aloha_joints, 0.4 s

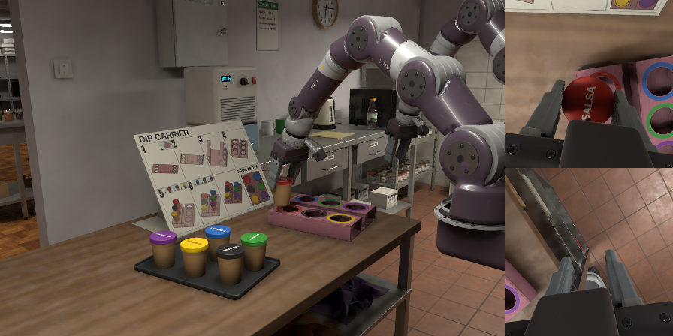R joints 18 23 8 111 0 21 0, 478 -325 155, 29 -9 -95, -31 -95 0, 40. L joints -13 43 4 85 -6 26 11, 605 72 131, 37 -4 -93, -12 -99 -1, 59. Torso joints 731. Base. Camera -185 973 447, 69 -69 -23, -71 -71 -1
[-0.229, 0.749, 0.068, 1.484, -0.103, 0.460, 0.187, 0.63, 0.316, 0.403, 0.134, 1.929, 0.005, 0.367, -0.007, 0.42, 0.731, 0.000, 0.000, 0.000]

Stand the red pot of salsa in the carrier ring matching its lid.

[-0.283, 0.765, 0.072, 1.468, -0.112, 0.457, 0.211, 0.56, 0.316, 0.403, 0.134, 1.930, 0.007, 0.367, -0.010, 0.42, 0.731, 0.000, 0.000, 0.000]
